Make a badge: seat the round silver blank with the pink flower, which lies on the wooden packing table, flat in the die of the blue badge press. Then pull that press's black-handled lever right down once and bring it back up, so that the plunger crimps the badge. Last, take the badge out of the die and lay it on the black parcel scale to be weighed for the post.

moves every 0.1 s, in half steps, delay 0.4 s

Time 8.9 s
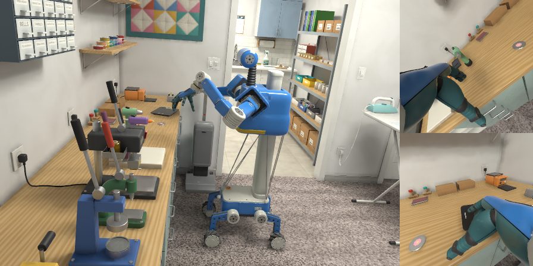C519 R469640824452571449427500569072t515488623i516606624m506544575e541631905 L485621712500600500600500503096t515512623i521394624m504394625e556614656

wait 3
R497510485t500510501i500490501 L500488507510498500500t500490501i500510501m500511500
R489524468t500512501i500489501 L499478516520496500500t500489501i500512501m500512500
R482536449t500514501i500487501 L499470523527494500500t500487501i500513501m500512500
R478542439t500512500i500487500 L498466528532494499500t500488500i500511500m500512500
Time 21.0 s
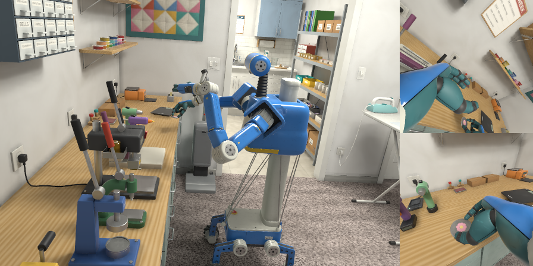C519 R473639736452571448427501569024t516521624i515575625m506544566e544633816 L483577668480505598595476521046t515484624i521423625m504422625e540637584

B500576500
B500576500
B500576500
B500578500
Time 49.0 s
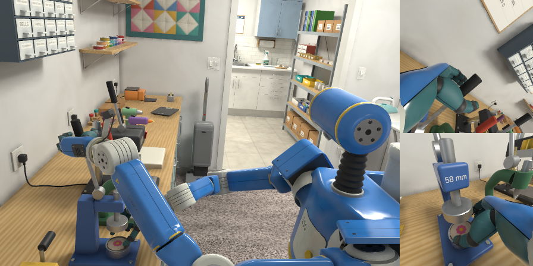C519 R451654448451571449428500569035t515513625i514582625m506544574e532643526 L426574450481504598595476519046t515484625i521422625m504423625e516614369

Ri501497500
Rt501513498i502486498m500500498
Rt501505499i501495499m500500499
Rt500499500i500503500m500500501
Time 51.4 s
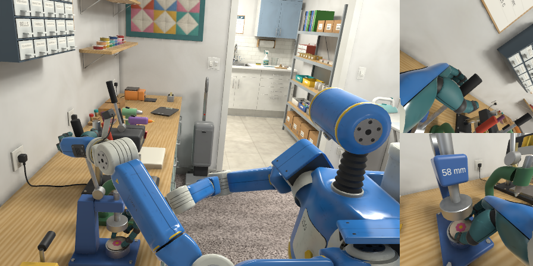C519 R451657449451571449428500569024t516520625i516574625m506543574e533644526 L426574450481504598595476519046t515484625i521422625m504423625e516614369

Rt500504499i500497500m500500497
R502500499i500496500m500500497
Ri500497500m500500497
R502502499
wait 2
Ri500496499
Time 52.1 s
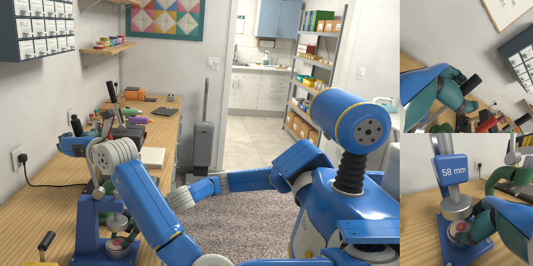C519 R451657449451571449428500569024t516520624i515574625m506544569e533644526 L426574450481504598595476519046t515484625i521422625m504423625e516614369

Rt499505499
Ri500495499m500501499
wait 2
R502498499m500500499 L503496488
R502492499 L507496475
R500488497 L510496456
R502484499 L514494441
R509484506 L521494427
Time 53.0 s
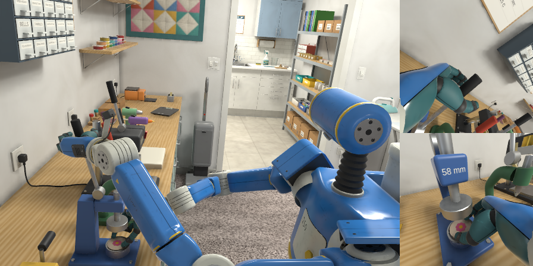C519 R451657449451571449428500569024t516520624i515574625m506545566e533645526 L426574450481504598595476519046t515484625i521422625m504423625e516614369

R519484516 L532494422e514520438
R532490526e519492533 L552498429e520526429
R541492539 L573498434
R549494546 L589502445
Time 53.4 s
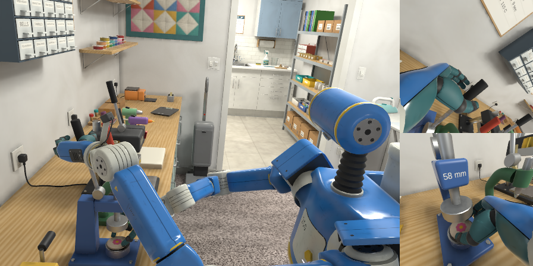C519 R451655449451571449428500569024t515520624i515574625m506544566e533644526 L428573441481504598595476519046t515484625i521422625m504423625e517616363

R552492551 L597502449
R557480555 L599502452
R564468560 L599502452
R564458567e560456568 L598504451
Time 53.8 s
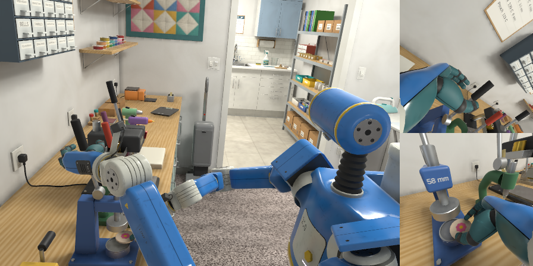C519 R457654455451571449428500569024t515520624i515574625m506544566e536643532 L439574427481504598595476520046t515484625i521422625m504423625e521621349

R560454572 L598504451
R546456583 L598502451
R532464588 L595502453
R518472586 L584502459e549514449
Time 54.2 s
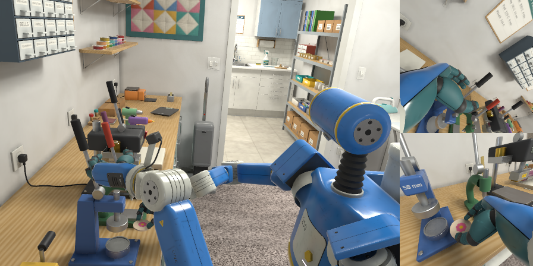C519 R469650467451571449428500569024t515520624i515574625m506544566e546640543 L458575417481504598595476520046t515484625i521422625m504423625e528629335

R508478576 L573502464
R502482560 L556502471
R502486543 L540500480
R502492523 L522498489
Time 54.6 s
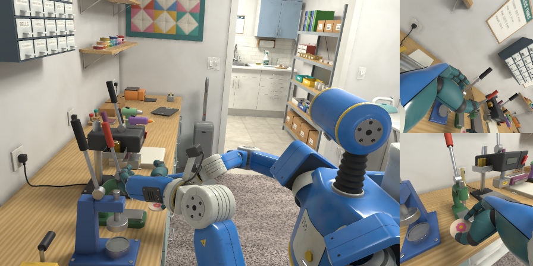C519 R477642484451571449428500569024t515520624i515574625m506544566e562629557 L477576407481504598595476520046t515484625i521422625m504423625e538634324

L509498496500500500500
hold
L502498499
hold
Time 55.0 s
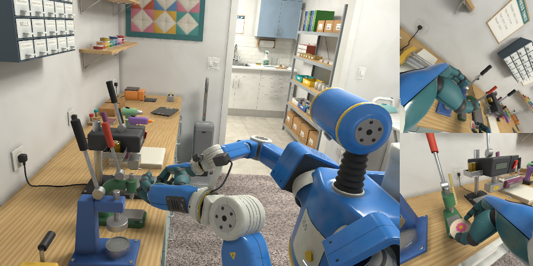C519 R478639495451571449428500569024t515520624i515574625m506544566e574620563 L488576402481504598595476519046t515484625i521422625m504423625e546635317

B500499500
B500497500
B500494500
B500490500
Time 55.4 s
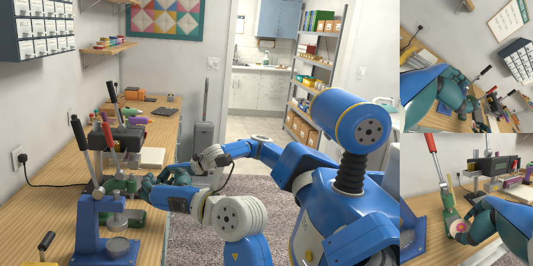C519 R478639495451571449428500569024t515520624i515574625m506544566e575619563 L488577402481504598595476520046t515484625i521422625m504423625e547635316

B500486500
B500482500
B500478500
B500475500
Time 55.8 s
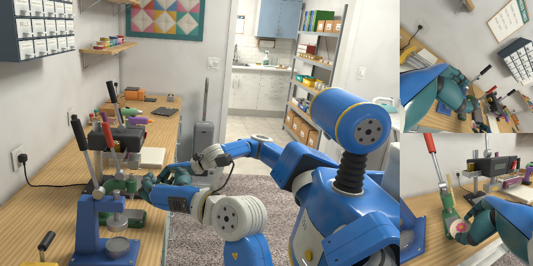C519 R478639496451571449428500569024t515520624i515574625m506544566e575619564 L488577403481504598595476519046t515484625i521422625m504423625e547635318

B500472500
B499469500
B499465500
B500462500
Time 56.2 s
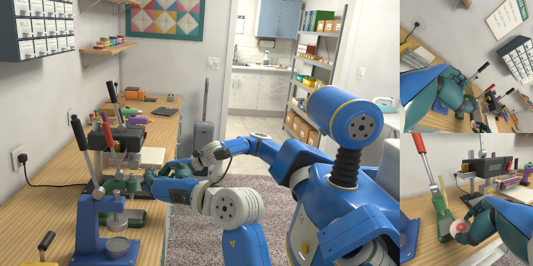C519 R477639504451571449428500569024t515520624i515574625m506544566e575619572 L488577411481504598595476519046t515484625i521422625m504423625e546635325

B500459500
B500456499
B499453499
B499450500
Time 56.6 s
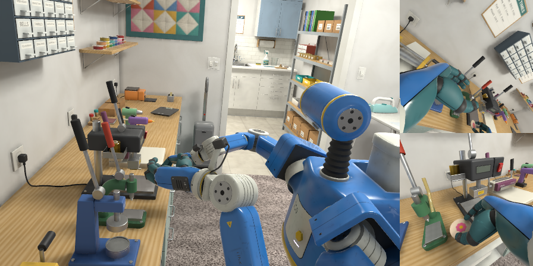C519 R477639518451571449428500569024t515520624i515574625m506544566e575619585 L488577425481504598595476519046t515484625i521422625m504423625e546635338

B499448500
B500445500
B500442500
B500439500
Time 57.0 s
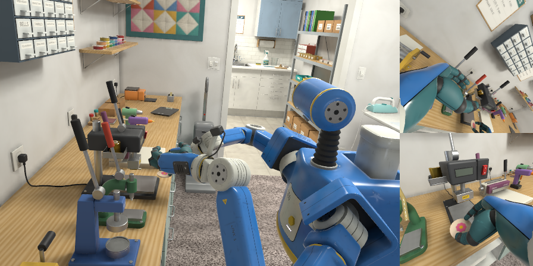C519 R477639537451571449428500569024t515520624i515574625m506544566e575619603 L487577444481504598595476519046t515484625i521422625m504423625e546635356

B499437499
B499435499
B499434500
B500431500
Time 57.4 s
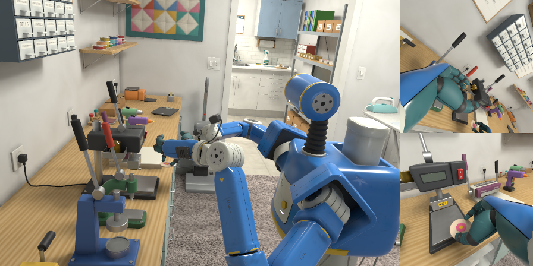C519 R477639561451571449428500569024t515520624i515574625m506544566e575619626 L487577468481504598595476519046t515484625i521422625m504423625e545635379

B500429500
B499428500
B499428499
B499425499
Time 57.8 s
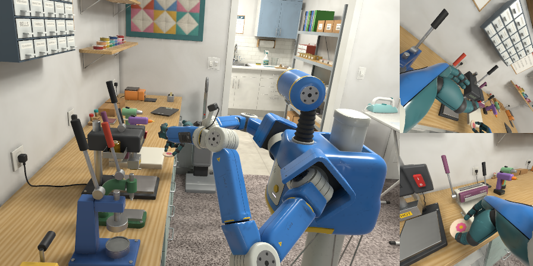C519 R477639589451571449428500569024t515520624i515574625m506544566e575619654 L487577496481504598595476519046t515484625i521422625m504423625e545635407

B500424500
B499423500
B499423500
B499423500
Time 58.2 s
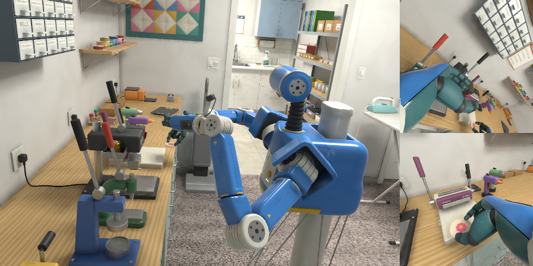C519 R476639620451571449428500570024t515520624i515574625m506544566e574619684 L486577527482504598595476519046t515484625i521422625m504423625e545635437

B500421499
B499422499
B499421500
B499421500
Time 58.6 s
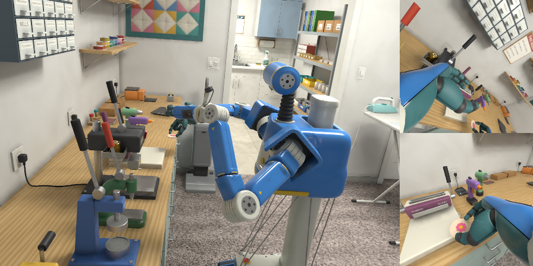C519 R476639653451571449428500570024t515520624i515574625m506544566e574619716 L486577560481504598595476519046t515484625i521422625m504423625e544635470

B500421500
B500422499
B499422499
B499423500
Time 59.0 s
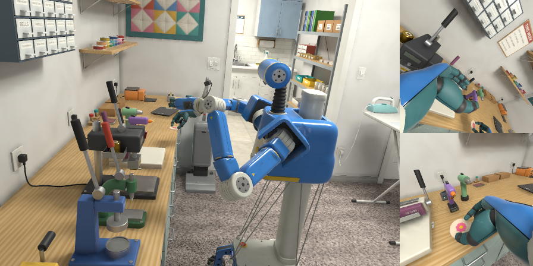C519 R476639686451571449428500570024t515520624i515574625m506544566e574619750 L486577593482504598595476519046t515484625i521422625m504423625e544635503

B499424500
B499426500
B499427500
B500427499
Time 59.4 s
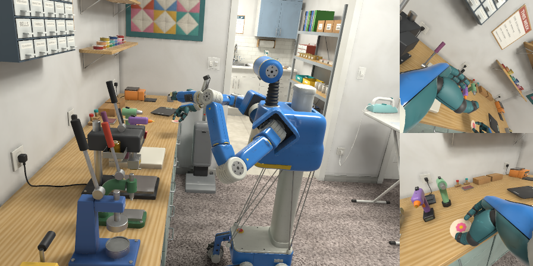C519 R476639720451571450428500570024t515520624i515574625m506544566e574619783 L485577627482504598595476519046t515484625i521422625m504423625e543635536

B500430499
B499431500
B499432500
B499435500
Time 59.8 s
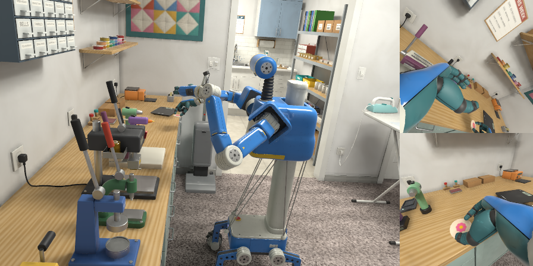C519 R476639752451571449428500570024t515520624i515574625m506544566e574619815 L485577658482504598595476519046t515484625i521422625m504423625e543635569

B500436500
B500439499
B500442499
B499444500
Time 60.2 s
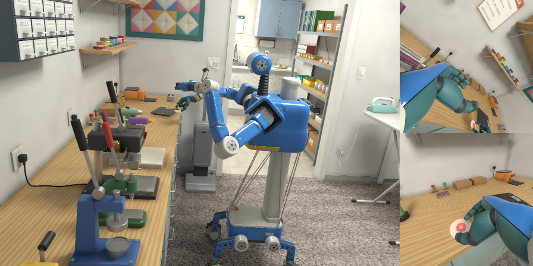C519 R476639781451571449429500570024t515520624i515574625m506544566e574619844 L485577688482504598595476519046t515484625i521422625m504423625e543635598

B499447500
B499449500
B500452500
B500454500
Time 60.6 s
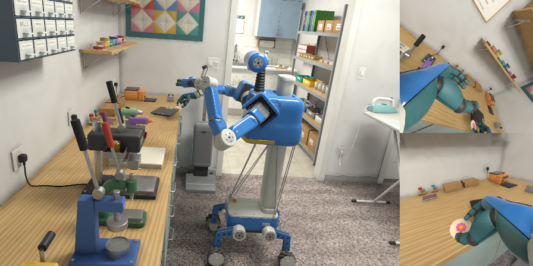C519 R475639807451571449429500570024t515520624i515574625m506544566e574619871 L485577714482505598595476519046t515484625i521422625m504423625e542635624

B500458500
B499460500
B499464499
B500468499
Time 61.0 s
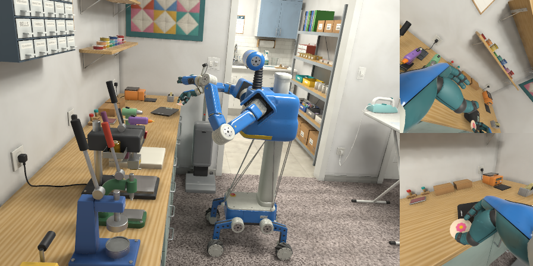C519 R475639828450571449429500570024t515520624i515574625m506544566e574619893 L485577735482505598595476519046t515484625i521422625m504423625e542635646

B500472500
B500474500
B500477500
B500481500
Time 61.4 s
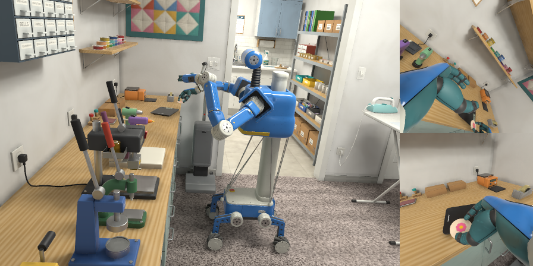C519 R476639845450571450429500570024t515520624i515574625m506544566e574619910 L485577752482505598595476518046t515484625i521422625m504423625e542635663

B500485500
B500488500
B500492500
B500496500
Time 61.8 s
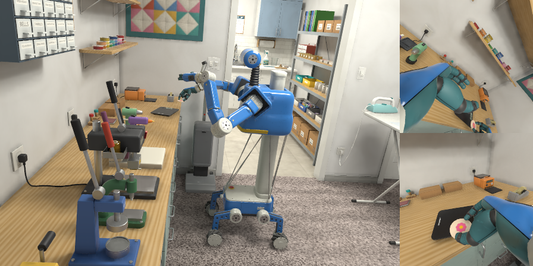C519 R475639855450571450429500570024t515520624i515574625m506544566e574619921 L485577762482504598595476518046t515484625i521422625m504423625e542636674

hold
hold
hold
hold
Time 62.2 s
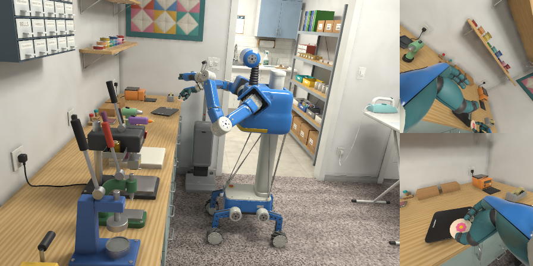C519 R475639860450571450429500570024t515520624i515574625m506544566e574619926 L485577767482505598595476518046t515484625i521422625m504423625e542636680

hold
R480510497
R455524493
R430536489
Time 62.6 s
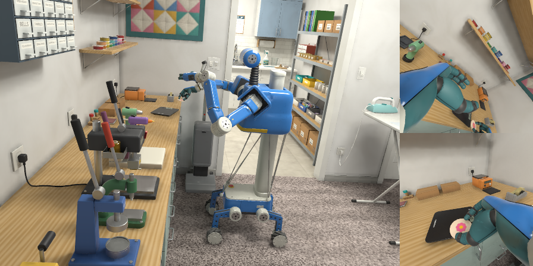C519 R475639859450571450429500570024t515520624i515574625m506544566e574619926 L485577766482504598595476518046t515484625i521422625m504423625e542636680

R417544489
R411548486
R412548488
R417544489e443536460
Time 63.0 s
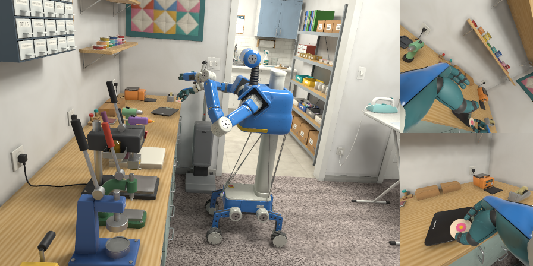C519 R469642859450571450429500570024t515520624i515574625m506544566e570623925 L485577766482504598595476518046t515484625i521422625m504423625e542635680

R429540490
R451536494
R473534497
R490524500
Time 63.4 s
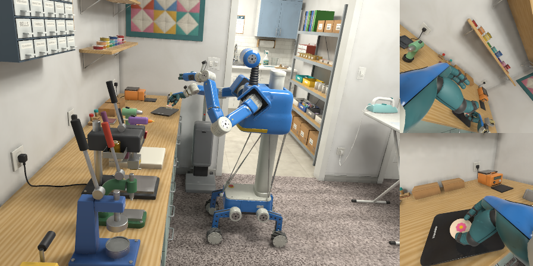C519 R451653856451571449429500570024t515520624i515574625m506544566e557635917 L485577766482504598595476518046t515484625i521422625m504423625e542635680

R499516498
R503506500
hold
L502498499
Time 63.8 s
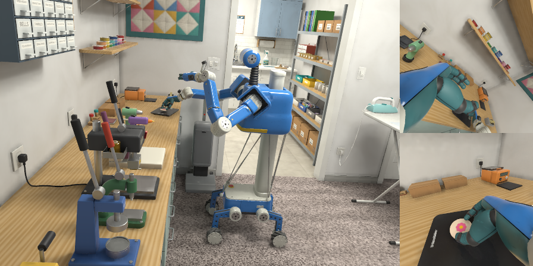C519 R442661855451571450429500570024t515520624i515574625m506544566e550640911 L484577766482504598595476518046t515484625i521422625m504423625e542635680

hold
hold
Rt500504500i500497500
Rt500496501i500504501m500499504
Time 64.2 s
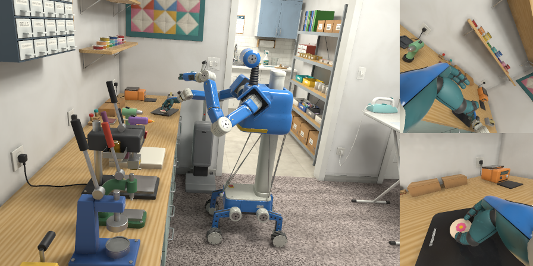C519 R442662855450571450429500570024t515520624i515574625m506544566e551641911 L485577766482504598595476518046t515484625i521422625m504423625e542635680

Rt500487500i500512500m500500506
Rt500484500i500515500m500500506
R502496499t499485499i500512499m500500505
Rt500493500
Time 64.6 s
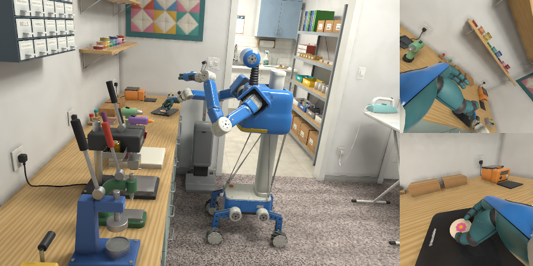C519 R442662855450571450429500570024t515520624i515574625m506544566e551641911 L485577766482504598595476518046t515484625i521422625m504423625e542635680

R502486499t500498500i500502500
R503478500m500500501
R509466506
R518458511
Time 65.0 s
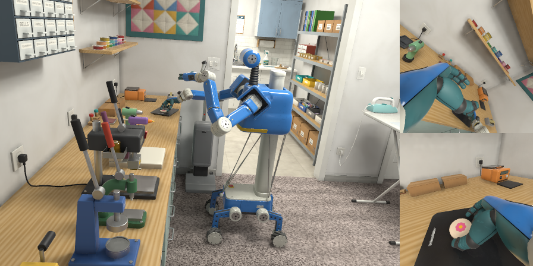C519 R442662855451571450429500570046t515505624i515589625m506544573e551641911 L484577766482504598595476518046t515484625i521422625m504423625e542635680

R535450521
R550446531
R561442540e552448544
R565440542e560438545
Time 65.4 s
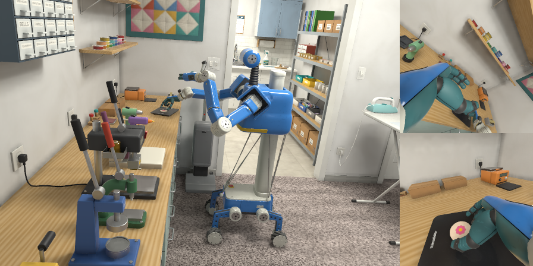C519 R443658856450571450429500570048t515504624i515590625m506544574e551640912 L484577766482504598595476518046t515484625i521422625m504423625e542635680

R562444537
R552450531
R539462523
R527472517
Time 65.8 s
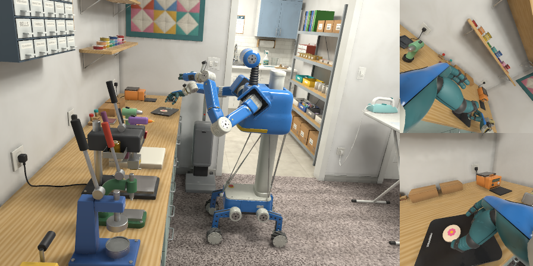C519 R452647862450571450429500570048t515504624i515590625m506544574e558632918 L485577766482504598595476518046t515484625i521422625m504423625e542636680

R516484508
hold
R503496500
hold
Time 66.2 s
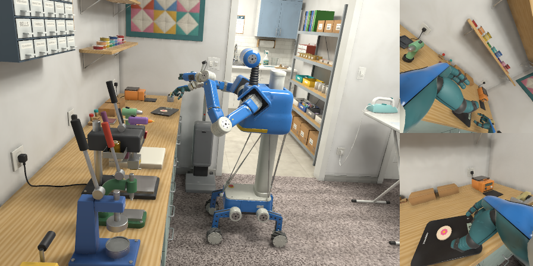C519 R462639868450571450429500570048t515504624i515590625m506544574e569621925 L485577766482504598595476518046t515484625i521422625m504423625e542635680

hold
hold
hold
hold
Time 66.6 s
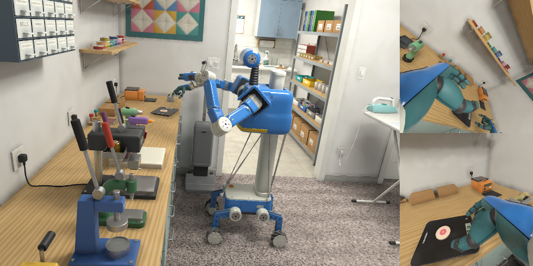C519 R463637869450571450429500570048t515504624i515590625m506544574e571619926 L484577766482504598595476518046t515484625i521422625m504423625e542635680

hold
hold
hold
hold
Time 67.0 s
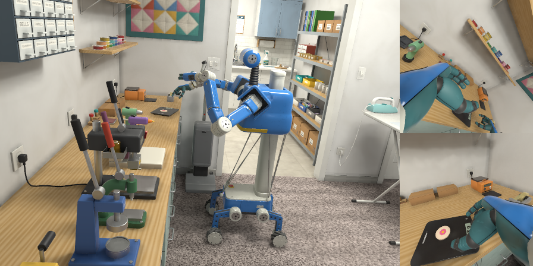C519 R463637869450571450429500570048t515504624i515590625m506544574e571618926 L485577766482504598595476518046t515484625i521422625m504423625e542635680

hold
hold
hold
hold
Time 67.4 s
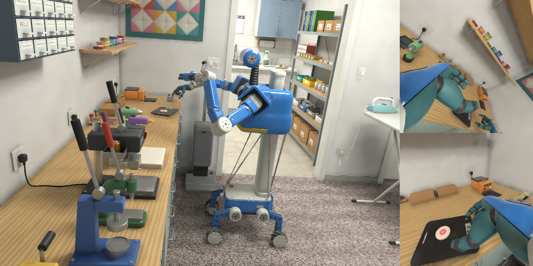C519 R463637869450571450429500570048t515504624i515590625m506544574e571618926 L485577766482504598595476518046t515484625i521422625m504423625e542635680

done
